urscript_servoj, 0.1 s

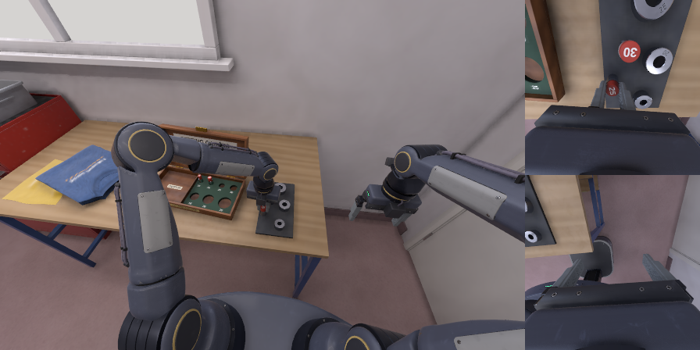R joints 1 5 3 109 -22 68 10, 378 -266 991, 0 0 -100, 0 -100 0, 110. L joints -1 46 28 98 -47 59 48, 460 65 854, 0 1 -100, -10 -99 -1, 22. Torso joints 467. Base. Head 8 47. Camera 52 11 1481, 67 10 -73, 14 -99 0
servoj([0.0203, 0.0951, 0.0459, 1.9021, -0.3855, 1.1815, 0.1806]) # right
rq_move(0) # right
servoj([-0.0115, 0.7973, 0.4896, 1.7175, -0.8141, 1.0264, 0.8439]) # left
rq_move(204) # left
set_torso([0.467])
set_base([0.000, 0.000, 0.0000])
set_head([0.1399, 0.8193])

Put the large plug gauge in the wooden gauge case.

servoj([-0.0121, 0.7770, 0.4996, 1.7135, -0.7969, 1.0475, 0.8329]) # left
rq_move(253) # left
set_base([0.000, 0.000, -0.0001])
